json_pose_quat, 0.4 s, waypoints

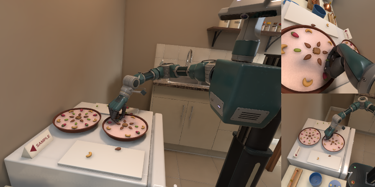R 526 -72 32, 0 -1 -100, 50 86 -1, 0, tips 18 34 106, 19 55 108, 6 44 66, -10 41 59, -21 41 53. Base. Camera 369 580 432, 8 -94 -33, -99 -11 9
{"arm": {"position": [0.526, -0.072, 0.032], "rotation": [0.003, 0.260, 0.966, -0.007], "gripper": 0.000, "thumb": [0.018, 0.034, 0.106], "index": [0.019, 0.055, 0.108], "middle": [0.006, 0.044, 0.066], "ring": [-0.010, 0.041, 0.059], "little": [-0.021, 0.041, 0.053]}, "base": [0.000, 0.000, 0.000]}

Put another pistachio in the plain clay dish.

{"arm": {"position": [0.528, -0.073, 0.037], "gripper": 0.008, "thumb": [0.018, 0.030, 0.106], "index": [0.018, 0.063, 0.108], "middle": [0.006, 0.044, 0.070], "ring": [-0.010, 0.041, 0.061], "little": [-0.021, 0.039, 0.055]}}
